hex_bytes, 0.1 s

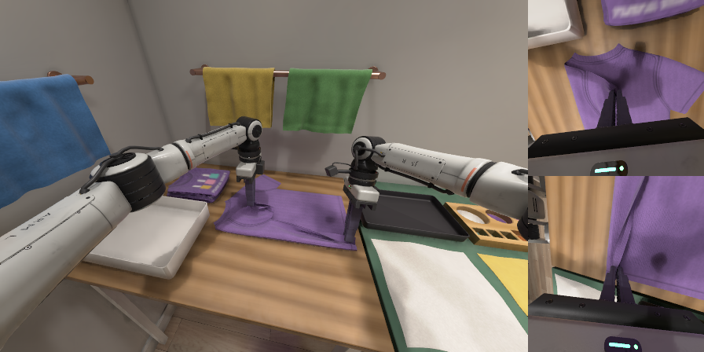R 250 447 328, -6 95 -32, 18 32 93, 5. L -46 435 465, -1 100 -7, 20 7 98, 5. Base. Head 10 35. Camera 1257, 0 57 82, 100 0 0

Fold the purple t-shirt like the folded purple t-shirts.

7FD81881482D8137FBF3080282585E800800800F39800800800800800
